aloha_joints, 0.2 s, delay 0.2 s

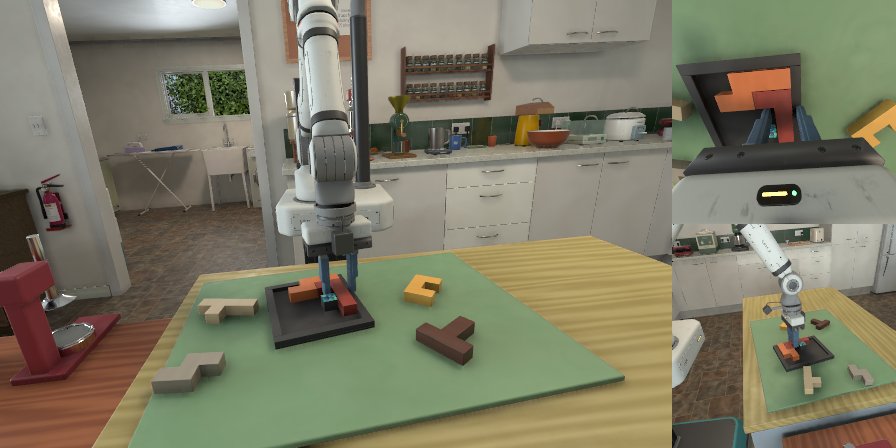R joints -5 36 114 -1 31 -9, 542 43 35, -1 -1 -100, -26 97 0, 36. Torso joints 485. Camera 1074 40 312, -96 1 -29, 2 100 -5
[-0.090, 0.624, 1.983, -0.010, 0.541, -0.164, 0.33, 0.485]

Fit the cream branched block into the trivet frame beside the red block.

[-0.065, 0.580, 1.975, 0.029, 0.607, -0.151, 0.37, 0.485]
